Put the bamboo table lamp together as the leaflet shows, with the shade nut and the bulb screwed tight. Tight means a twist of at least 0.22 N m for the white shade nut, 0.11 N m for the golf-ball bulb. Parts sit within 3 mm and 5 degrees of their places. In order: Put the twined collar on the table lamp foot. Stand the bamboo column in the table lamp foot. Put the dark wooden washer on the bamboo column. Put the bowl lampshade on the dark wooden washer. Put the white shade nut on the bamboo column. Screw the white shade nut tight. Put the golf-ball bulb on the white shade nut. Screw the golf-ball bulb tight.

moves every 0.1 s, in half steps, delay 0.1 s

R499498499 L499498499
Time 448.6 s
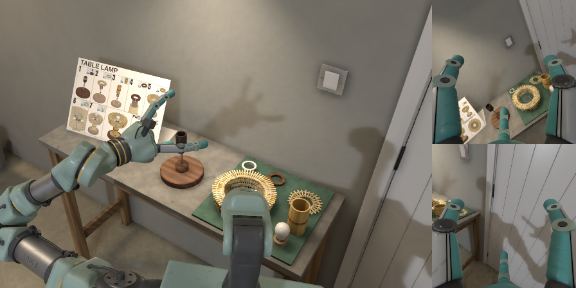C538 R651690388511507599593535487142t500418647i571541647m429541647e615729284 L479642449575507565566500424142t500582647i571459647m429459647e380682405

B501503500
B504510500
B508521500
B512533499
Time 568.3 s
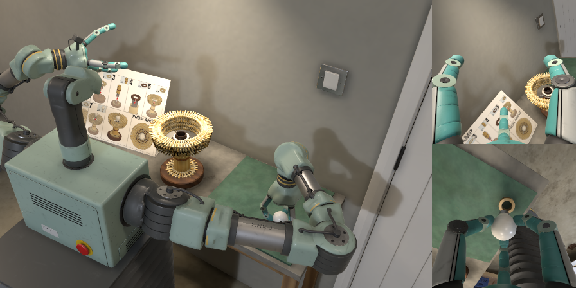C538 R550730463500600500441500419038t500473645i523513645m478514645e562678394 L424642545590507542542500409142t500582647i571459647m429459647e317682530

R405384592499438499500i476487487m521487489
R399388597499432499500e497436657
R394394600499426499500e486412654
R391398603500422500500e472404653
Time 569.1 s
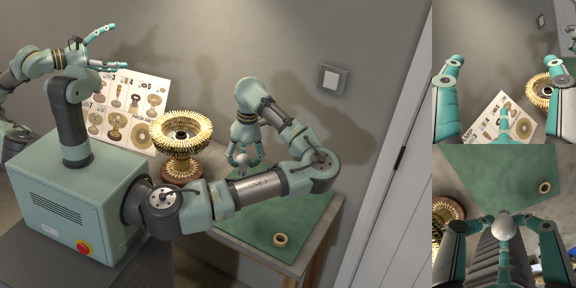C538 R521698492500600499507499400037t500473645i523513645m477513645e559658436 L424643545590507542542500409142t500582647i571459647m429459647e317682530

R382426614501416501500e410430639
R380436615501420501500e400446637
R379444616501422501500e392460634
R376458619503428500500e382470629
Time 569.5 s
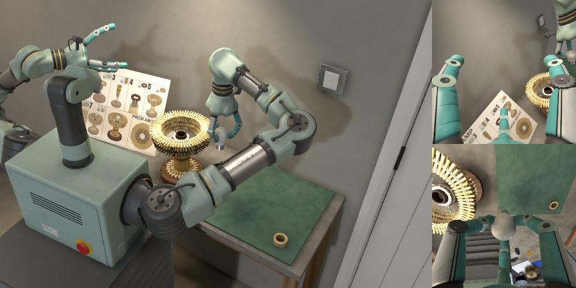C538 R504687509500600499548499412037t500473645i523513645m477513645e547647458 L424643545590507542542500409142t500582647i571459647m429459647e317682530

R376472619503432500500e376486625
R382496614503442500500
R392518601501450501500
R416530580501464501500
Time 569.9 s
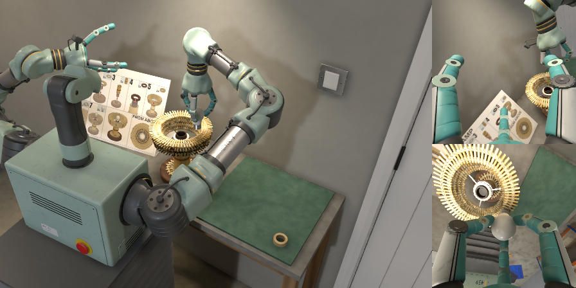C538 R485682527501600499576499435037t500473645i523513645m477513645e529643476 L424643546590507542542500409142t500582647i571459647m429459647e317682530

R442532555501476501500
R468522530
R487512512
hold
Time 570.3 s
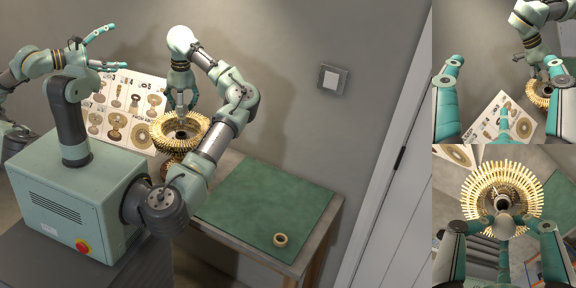C538 R474687538500600499586499449037t500473645i523513645m477513645e517648487 L424643546590507542542500409142t500582647i571459647m429459647e317681530

hold
hold
Rm521488490
hold
hold
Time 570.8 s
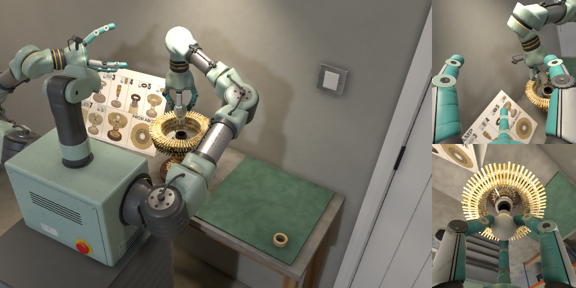C538 R473687539500600500586500449037t500473645i523513645m477513645e517649487 L424643545591507542542500409142t500582647i571459647m429459647e317682530

hold
R503498494
hold
hold
hold
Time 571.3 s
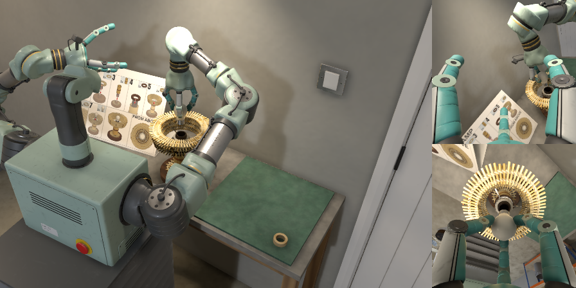C538 R473687539500600500586500449038t500473645i523513645m477514645e517649487 L424643545591507542542500409142t500582647i571459647m429459647e317681530

R502496496
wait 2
R502500496500492500500
R502504496500482500500i475487486
R502510496500470500500
R502512496501460499500
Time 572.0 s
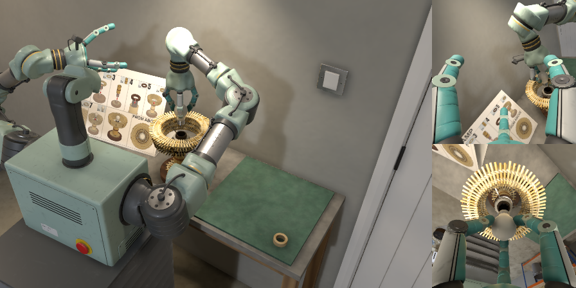C538 R474688539500600500588500453037t500473645i523514645m477513645e517650487 L424643545591507542542500409142t500582647i571459647m429459647e317681530

R502514496500452500500
R502516496500450500500
R500516494500448500500
R500518494500448500500
